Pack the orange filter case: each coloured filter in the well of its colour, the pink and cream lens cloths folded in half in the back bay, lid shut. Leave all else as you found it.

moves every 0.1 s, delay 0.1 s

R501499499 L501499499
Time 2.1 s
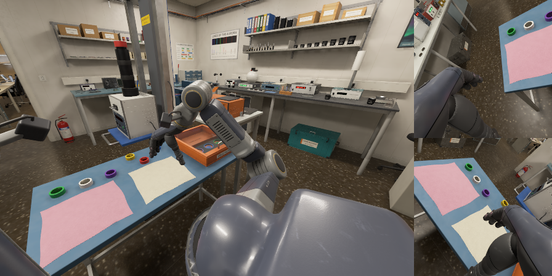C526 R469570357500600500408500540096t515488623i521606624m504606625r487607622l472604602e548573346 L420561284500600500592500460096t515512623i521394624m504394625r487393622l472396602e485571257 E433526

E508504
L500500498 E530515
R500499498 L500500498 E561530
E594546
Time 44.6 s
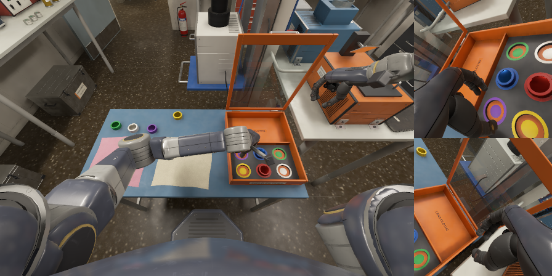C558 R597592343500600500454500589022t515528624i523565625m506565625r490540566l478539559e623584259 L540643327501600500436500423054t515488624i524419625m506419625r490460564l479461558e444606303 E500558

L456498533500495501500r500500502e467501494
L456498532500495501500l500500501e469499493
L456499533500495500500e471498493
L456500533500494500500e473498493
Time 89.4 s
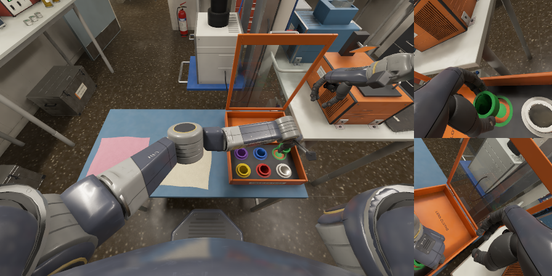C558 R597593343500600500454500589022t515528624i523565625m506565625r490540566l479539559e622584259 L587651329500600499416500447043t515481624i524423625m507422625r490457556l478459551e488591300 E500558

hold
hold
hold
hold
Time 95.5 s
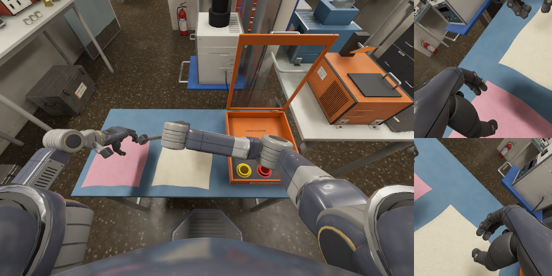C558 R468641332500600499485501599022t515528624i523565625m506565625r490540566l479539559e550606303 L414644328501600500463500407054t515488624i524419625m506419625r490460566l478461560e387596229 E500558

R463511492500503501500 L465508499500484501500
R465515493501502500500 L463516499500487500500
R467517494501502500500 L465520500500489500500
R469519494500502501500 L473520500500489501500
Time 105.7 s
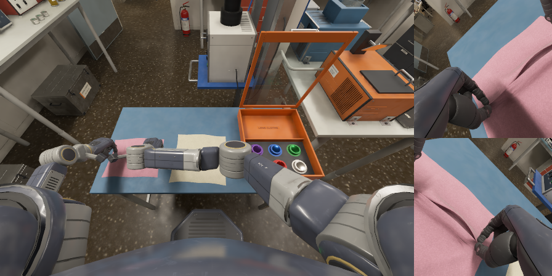C558 R441661328500600500484500599000t516539622i517553623m506545563r490543556l478542551e524603296 L394661328500600500484500401000t516462623i517448623m506455562r490457556l478459551e393603226 E500558

R499485500500494500500 L503485499500506500500e492490502
hold
R500498499 L501498499
hold
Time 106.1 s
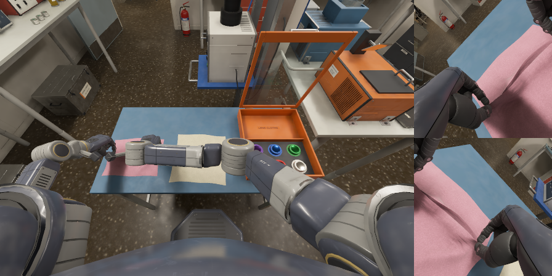C558 R440657328500600499479501598000t516539622i517553623m506545563r490543556l478542551e525602297 L395657328500600500479500402000t516462623i517448623m506455562r490457556l478459551e391600226 E500558

R501499499
hold
R502497500 L501497500
R504487501e503495506 L503487502
R506474503e506492509 L506474503500501501500
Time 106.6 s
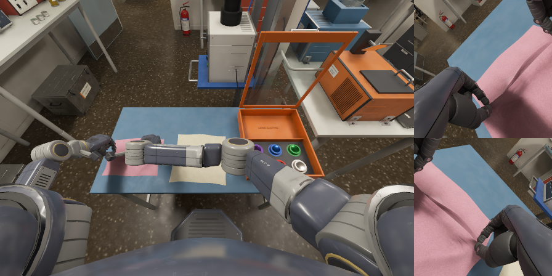C558 R441655329500600500479501598000t516539622i517553623m506545563r490543556l478542551e526602298 L395655329500600500479500402000t516462623i517448623m506455562r490457556l478459551e390599226 E500558

R509463505500499500500e508490511 L509462505500502501500
R512456507500498500500e509488513 L511456507
R517456508e512488514 L516456508500501499500
R522459509501499500500e516490513 L521459508501501499500
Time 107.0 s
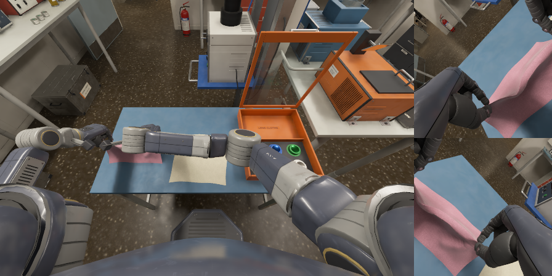C558 R444640331500600500477500597000t516539622i517553623m506545563r490543556l478542551e529598302 L399640331500600500478499403000t516462623i517448623m506455562r490457556l478459551e386594229 E500558

R530467509501499500500e524496511 L530466509501502500500
R539476510501499500500e532501509 L539475510501501500500
R547486510503499500500e540507506 L547486511504500500500
R552492510505500500500e545511501 L552492511506500500500
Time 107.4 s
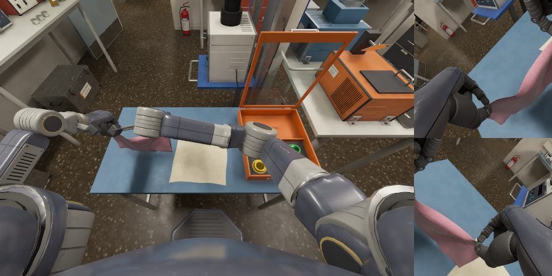C558 R461626336500600503476497597000t516539622i517553623m506545563r490543556l478542551e545597308 L416626337500600503476503403000t516462623i517448623m506455562r490457556l478459551e382589238 E500558

R554495510505500500500e547512496 L554495511505501500500
R553496511505500499500e547510492 L554496510504500500500
R553497511504500499500e546509489 L554496510505500500500
R553497511504500500500e547509485 L554496511505500500500
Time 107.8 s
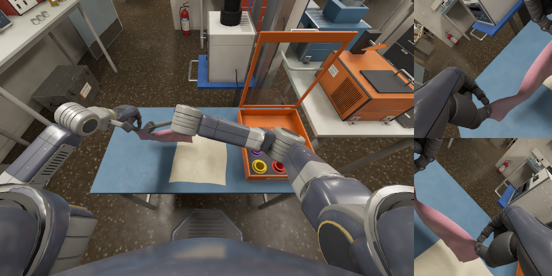C558 R484625342500599510476490597000t516539622i517553623m506545563r490543556l478542551e565603304 L439625342500599510476510404000t516462623i517448623m506455562r490457556l478459551e384594252 E500558

R554497510504500500500e546508481 L554496511504500500500
R554496511504500499500e544507477 L554496511504500500500
R554496511504500500500e542506473 L553496510504500500500
R553496511504500500500e540505470 L553496510504500500500
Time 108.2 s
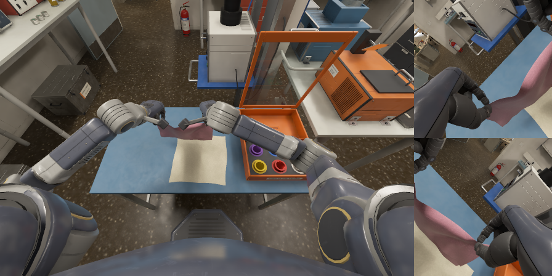C558 R508623347500599516476484596000t516539622i517553623m506545563r490543556l478542551e585606294 L462623347500599516476515404000t516462623i517448623m506455562r490457556l478459551e392598272 E500558

R553496510503500500500e537503468 L553496510505500500500
R554496511503501500500e534501466 L553496511505500500500
R554497511504501499500e531500465 L554497511504500500500
R553497511504500499500e529500464 L554496510504500500500
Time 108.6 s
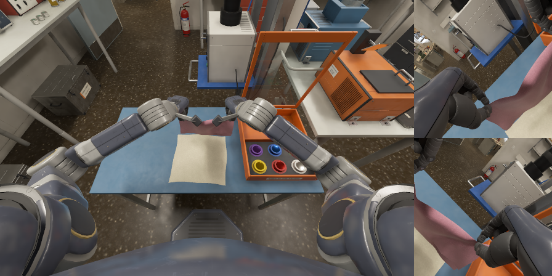C558 R531622352500598522476479595000t516539622i517553623m506545563r490543556l478542551e600607279 L485622353500598522476521405000t516462623i517448623m506455562r490457556l478459551e407599291 E500558

R553496510504500500500e525497465 L553496510505500500500
R553495511504500500500e522495467 L553496510505500499500
R553496511504500500500e519494469 L553496510504501499500i502511496
R553496511505500500500e517493471 L552496511505501500500
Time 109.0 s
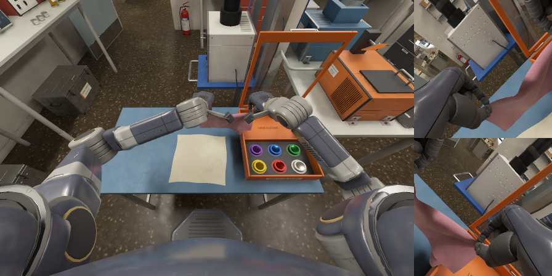C558 R554620358500596528476473593000t516539622i517553623m506545563r490543556l478542551e610605264 L508620358500596528476527407000t516462623i518448623m506455562r490457556l478459551e426597305 E500558

R552496511506500500500e514492473 L552497511506500500500t501487496
R552498511506500500500e511492476 L552497511506500500500
R551500513505501500500e510490483 L551499513506500499500i500512495
R550502516505501500500 L550502515505500499500t500486495
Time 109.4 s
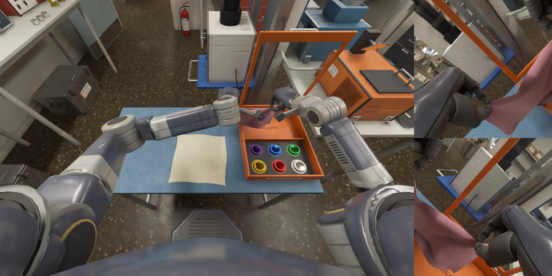C558 R577620364500594535476466591000t516539622i517553623m506545563r490543556l478542551e615601253 L531619364500594535476534409000t516461623i518448624m506455563r490457556l478459551e447592312 E500558

R549504519505500500500 L549505518505501500500t501486495
R547507520505500500500 L547507520506501500500e548488499
R545510520506500499500 L545511520507500499500i502513495e548488495
R540514518507500499500 L539514519507500499500
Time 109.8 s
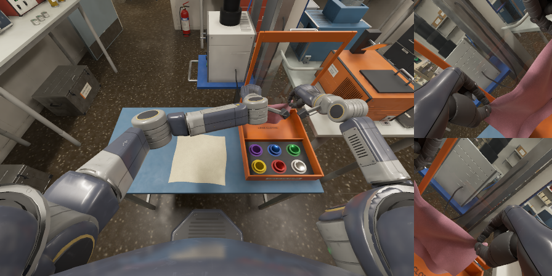C558 R599623373500591542476459588000t516539622i517553623m506545563r490543556l478542551e618597252 L553623373499590543476541412000t515461623i517448624m506455563r490457556l478459551e469588311 E500558

R525522514507500500500 L524522515506501499500
R510529509505500500500 L510530509505501499500t502485494i502513494
R501532501 L500534501
R498531492500500499500e491513496 L497532494500500500500
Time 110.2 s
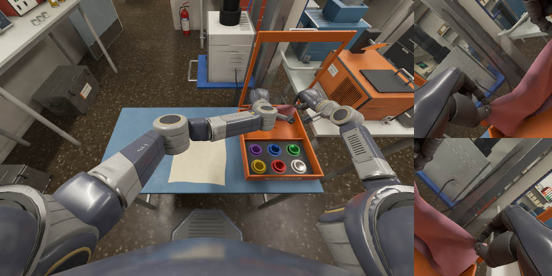C558 R606635377500588548476453585000t516539622i517553623m506545563r490543556l478542551e613604253 L560635377500588548475547415000t515461623i517448624m506455563r490457556l478459551e478590306 E500558

R499528486498500499500 L497529487498500500500
R500525482495500500500 L498526481496500500500
R499523480492500500500 L498523480492500500500
R499521480489500500500 L498521480489500500500
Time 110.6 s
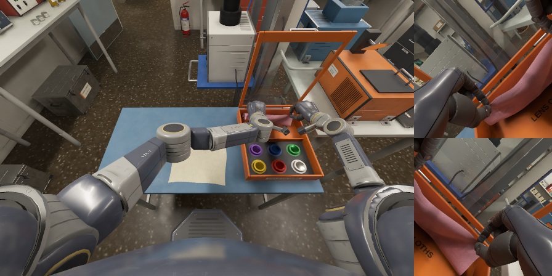C558 R606646372500590544476457587000t516539622i517553623m506545563r490543556l478542551e611607250 L560646371500590544475543413000t515461623i517448624m506454563r490457556l478459551e478594304 E500558

R499518480487500500500 L498518480487500500500e500503499
R500516480487500500500 L498517480487500500500e500501499
R500513482487500500500 L498513482487500500500
R499511483487500500500 L498511483487500500500
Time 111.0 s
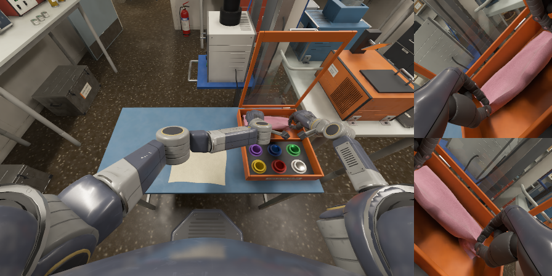C558 R607655362500597524476477594000t516539622i517553623m506545563r490543556l478542551e614604248 L559655361500597524475523406000t515461623i517448624m506454563r490457556l478459551e477597303 E500558

R499508486488500500500 L498508487488500500500
R499506490491499499500 L499506490491500500500
R499503494495499500500 L499503494495500500500
R500499498498500500500
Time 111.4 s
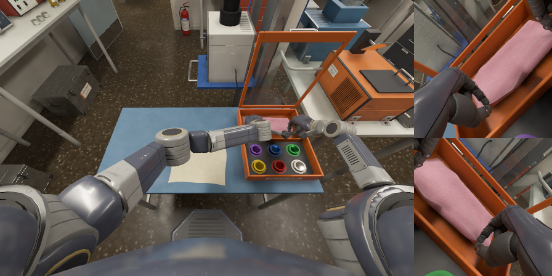C558 R607659357500599511476490596000t516539622i517553623m506545563r490543556l478542551e615601249 L559658357500599510476510404000t515461623i517448624m506454563r490457556l478459551e478597302 E500558

R499498499
hold
R499499499
Re502498501
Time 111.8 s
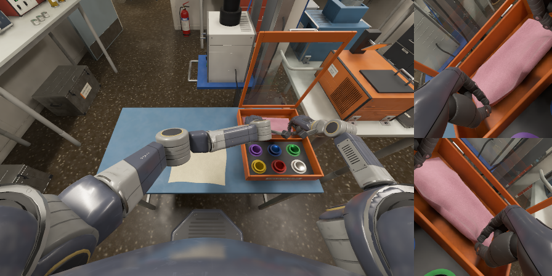C558 R607658357500599510476490597000t516539622i517553623m506545563r490543556l478542551e616601250 L559658357500599510476510404000t515461623i517448624m506454563r490457556l478459551e478597302 E500558

L498499499
L497499499
hold
hold
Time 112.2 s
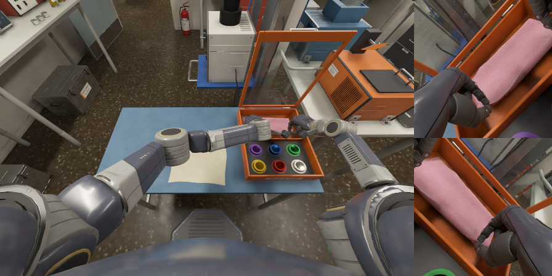C558 R607658357500599510476490597000t516539622i517553623m506545563r490543556l478542551e616600250 L559658357500599510476510404000t515461623i517448624m506454563r490457556l478459551e477597302 E500558

L499499499
hold
Lt502485495
Rt500508498i501493498m500500501r500499501l500500501 Lt502489496i502510496m500501501r500500501l500500501
Rt500499500i500502500m500498504r500500503 Lt501498499i500500499m500502506r500501504
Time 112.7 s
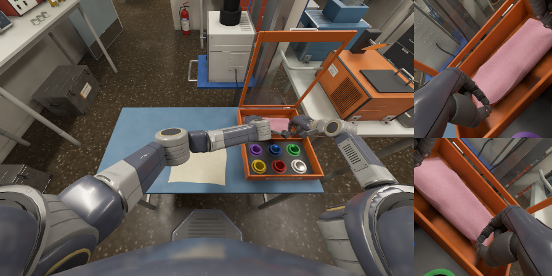C558 R607658357500599510476490597000t516539622i517553623m506545563r490543556l478542551e616600250 L559658357500599510476510404000t515461623i517448624m506455563r490457556l478459551e477597302 E500558

Rt499492502i498510502m500499506r500498505l501497505 Lt501508501i499490501m500501509r500502508l500501505
Rt499490502i498512502m500500509r500498508l501498504 Lt500510501i498487501m500501509r500501505l501502507
Lt500510501i498488501
Rm500500505r500499505l500500502 Lt500505500i499495500m500500502r500500502l501501503
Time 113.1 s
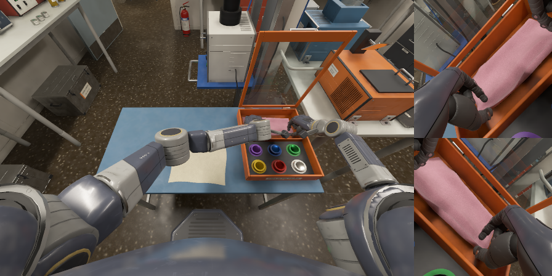C558 R607658357500599510476490597008t515530624i515564625m506544572r490540564l478540556e616600250 L559658357500599510476510404008t515470624i515436625m506457573r490459562l479461558e477597302 E500558

Rm500500502r500500502 Li500499500m500500501
Rl500500502 Lr500500502l500500501
R499492498 L499492498r500500502
R499483497l501500502 L499483497
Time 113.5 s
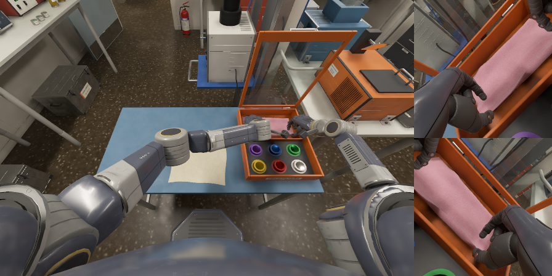C558 R607657357500599510476490597010t515529625i515565625m506543574r490540566l478539558e616600249 L559657357500599510475510404011t515472624i515435625m506457574r490459565l479461559e477597303 E500558

R496474496 L495474496r500501501
R490468495e508487497 L490469495
R476470493e507489497 L476470493e474498510
R460477490e503495497 L460476491e459505509
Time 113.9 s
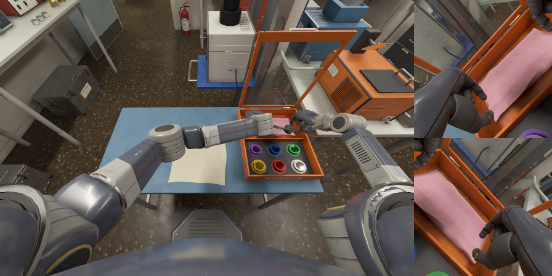C558 R602645355500599510476490597010t515529625i515565625m506543574r490540566l479539559e619595248 L554645355500599511476510404011t515472624i515435625m506457574r490460566l479461560e469596306 E500558

R450482488e499502499 L450484488e452512504
R447487486e496506501 L447488487e451514498
R447492485499502500500e493511504 L447493485499499500500e452514493
R448496483498504501500e490515508 L447497484498498500500
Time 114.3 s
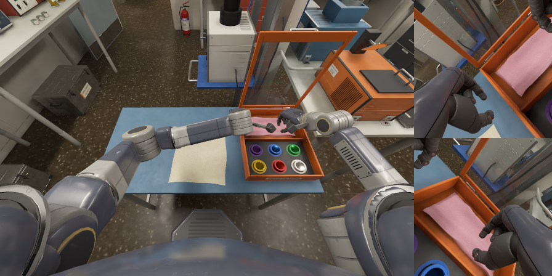C558 R580640349500600510477491597010t515529625i515565625m506543574r490540566l479539559e618598247 L532639350501599510476510403011t515472624i515435625m506457574r490460566l479461560e448602306 E500558

R448500482498505501500e487518510 L447501484497498501500
R448502481498505500500 L447503484497499501500
R448502481498505500500 L447504484497499500500
R448502481498504500500 L446504483497498500500e458513470
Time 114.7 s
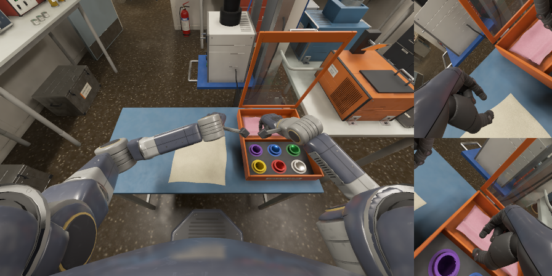C558 R560640342500600507483493598010t515529625i515565625m506543574r490540566l479539559e613604251 L512640344500600507478507403011t515472624i515435625m506457574r490460566l479461560e433607299 E500558

R449503481498504500500 L447503483497498501500e459509469
R449503481497505500500 L447503483497498501500e461506465
R450504481497505501500 L449505484497498500500e462504461
R452506482497505500500 L451507484497498500500e465501460
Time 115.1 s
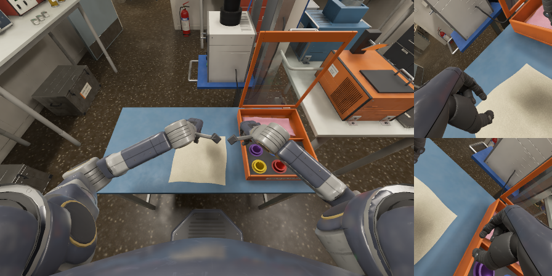C558 R535642333500600503491497600010t515529625i515565625m506543574r490540566l479539559e600616262 L487641336500600503481503402011t515472624i515435625m506457574r490460566l479461560e411612280 E500558

R459513483498505500500 L458514485e472500460
R468523485499504500500 L467524487498499501500e478499462
R478527488499502500500 L477527489498498500500e486499470
R485525491499502500500 L485524491
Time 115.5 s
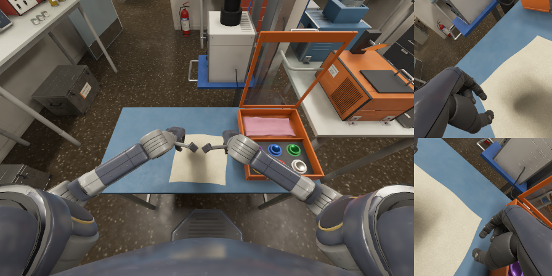C558 R522649327500600501497499600010t515529625i515565625m506543574r490540566l479539559e591621266 L473649331500600501483501401011t515472624i515435625m506457574r490460566l479461560e402612267 E500558

R492516494499501501500 L492515494
L497506497499500501500
hold
hold
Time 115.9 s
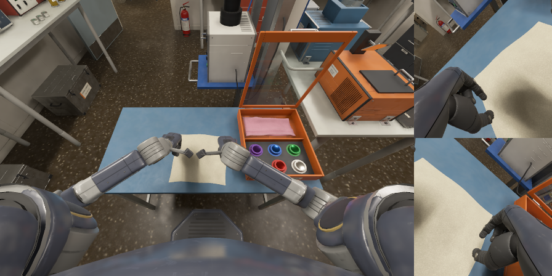C558 R518655326500600500498500600010t515529625i515565625m506543574r490540566l479539559e588623265 L470655329500600499484499401011t515472624i515435625m506457574r490460566l479461560e399612260 E500558

hold
R500500499
hold
L501500500
hold
L501499499
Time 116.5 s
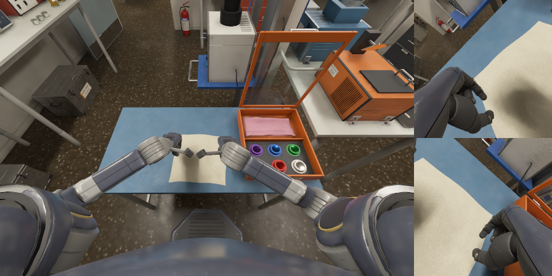C558 R518655326500600500498500600010t515529625i515565625m506543574r490540566l479539559e588623265 L470655329500600499484499401011t515472624i515435625m506457574r490460566l479461560e400612261 E500558

hold
hold
R501501499t500494500i500505500 L500502499t500507500i500493500
R501504500t500486500i500514500 L500505499t500515500i500484500
R501507500t500482500i500518500 L500506499t500518500i500482500
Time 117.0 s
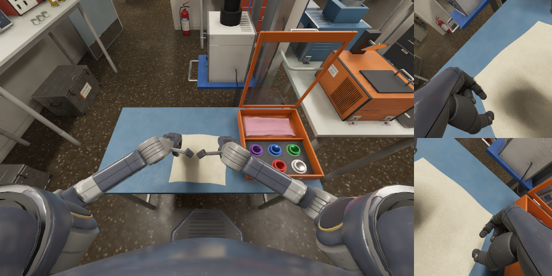C558 R519656326500600500498500600019t515523625i515571625m506544574r490540566l479539559e588623264 L470656329500600499484499401021t515478624i515428625m506457574r490460566l479461560e400612260 E500558

R500508499 L500507499
R500508499 L500508499
R500508500 L500509499500499500500
R500508500 L501508499
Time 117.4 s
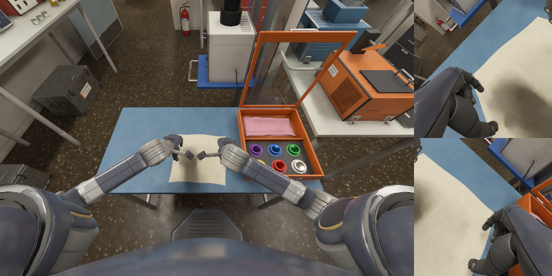C558 R519659326500600500498500600039t515510625i515584625m506544574r490540566l479539559e588623264 L470659329500600499484499401039t515491624i515416625m506457574r490460566l479461560e400613259 E500558

R500508499 L501508499
R501508499 L500508499
R500508499500499500500 L500508499
R500508500 L500508499
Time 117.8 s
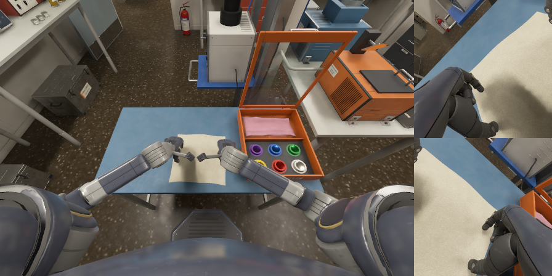C558 R518663326500600500498500600039t515510625i515584625m506544574r490540566l479539559e589623263 L470663329500600499485499401040t515491624i515416625m506457574r490460566l479461560e401614258 E500558

R501507500 L500507499
R500504499 L500504499
hold
hold
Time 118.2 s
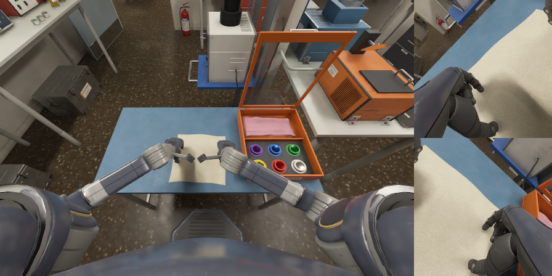C558 R518665327500600500497500600039t514510625i515584625m506544574r490540566l479539559e589623263 L470665330500600500485500401039t515491624i515416625m506457574r490460566l479461560e401614258 E500558

Rt501505500i500496500 Lt500495500i500505500
Rt500506500i500495500 Lt500494500i500506500
hold
Rt501505500
Rt501500500i501495500
hold
Rt501503500i501496500 L499503499t501496500i501504500
Rt501511499i501490499m500500498r500500498l500500499 Lt501489500i501511500m500500498r500500498l500500498
Rt501518498i501484498m500500497r500500497l500500497 Lt501483499i502517499m500500497r500500497l501500497
Rt502520498i502482498m500500497 Lt501481498i502519498m500500497r500500497
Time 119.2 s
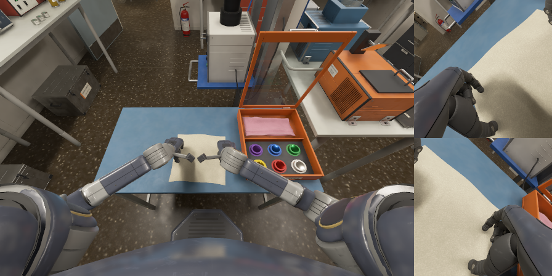C558 R518664327500600500497500600035t514511624i515579625m506544573r490540565l479539558e589623263 L470664330500600500485500401034t515488624i515420625m506457573r490460565l478461558e401614258 E500558

Rt502520498i502485498m500500497r500500497l501501498 Lt501482497i501517497m500500497r500500497l501499497
Rt502519497i501490498m500500497r500500497l501501498 Lt501484497i501513497m500500497r500500497
Rt501517497i500492498m500500497l501501498 Lt501485497i500509498m500500497r500500497l500500498
Rt501514497i500493499m500500497r500500497l500500498 Lt501488498i501507499m500500497r500500497l500500498
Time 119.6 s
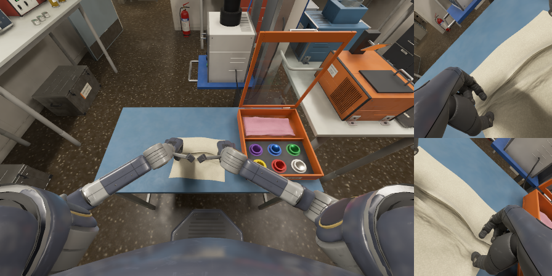C558 R518665326500600499497501600009t515528623i517560622m506544569r490540562l479540555e589623263 L470665330500600499485499401007t516470622i517440622m506457569r490460561l479460555e401614259 E500558

Rt501511498i500494499m500500497l500500498 Lt501491498i501506499m500500497l500500498
Rt501509498i501494499m500500497r500501497l500500498 Lt501492498i501505499m500500497r500499498l500499498
Rt501506499i501494499m500500497l500501498 Lt500492498i500505499m500500497r500499498l500499498
Rt500505499i501494499m500501498r500501498 Lt500493499m500499498
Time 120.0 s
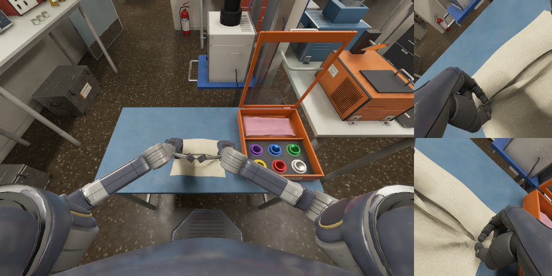C558 R518665326500600500497500600000t516540621i517554622m507544565r490541558l479541553e589623263 L470665329500600499485499401000t516462621i518446621m507457565r490460558l479459553e401614258 E500558

Rt500505499i500493498r500501498l500501499 Lt500492499i500505499r500499499l500499499
Rt500506499i501492498m500501499 Lt501492498i501506499m500499499
Rt500507498r499501499 Lt501491497i501507498r499499499
R501500499t500508498i501491497r499501499 L500500500t501490497i501508497r499499499
R500499499i501490497 L500499500r499498499
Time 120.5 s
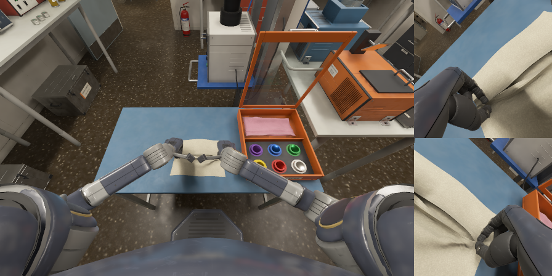C558 R518665326500600500497500600000t516541621i517553623m507545563r490542556l478542551e589623263 L470665329500600499485499401000t516462622i517447622m507455563r490458556l478458551e401614258 E500558

R499497499500499500500t500509497e502498504 L500497499500501500500i501508497
R498494499500497500500i502490496 L501494499501503500500i501509497
R498491499500495500500t501509497i502491496r500501500 L503491499501505500500t501490497
R497487499500493500500 L504487499500506500500
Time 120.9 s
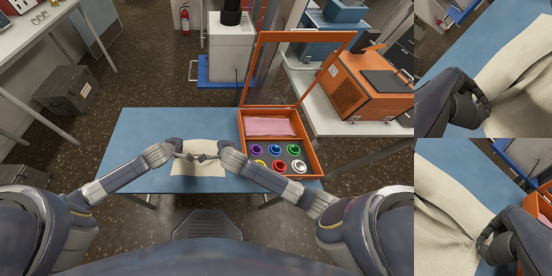C558 R518663326500600499494501600000t516542622i517551623m507545563r490542556l478542551e590622264 L470663329500600500482500402000t515461622i517447623m507455563r489457556l478458551e400613259 E500558

R497482499500493500500 L504483499500507500500t502489496i502510496
R498485499500495500500i501490496 L503485498500506500500
Rt500498502i499502502m500499512r500497510l501497508
R500499499500499500500i499502502 Lt501488496
